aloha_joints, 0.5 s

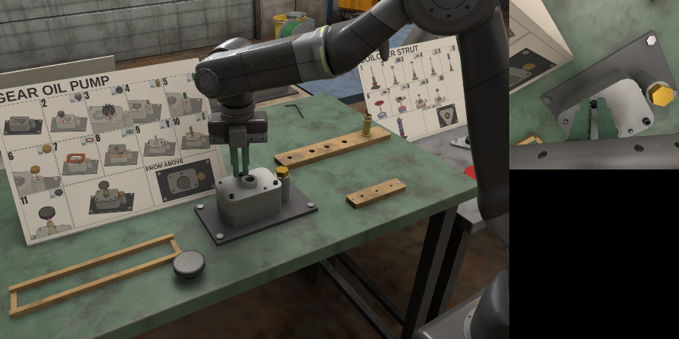R joints -36 36 71 0 73 65, 538 266 931, 0 -1 -100, -48 -88 1, 8. Torso joints 352. Camera -122 593 1401, 74 -40 -54, -49 -87 -3
[-0.628, 0.631, 1.239, -0.002, 1.275, 1.127, 0.07, 0.352]

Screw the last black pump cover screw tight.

[-0.627, 0.632, 1.241, -0.002, 1.272, 2.320, 0.00, 0.352]
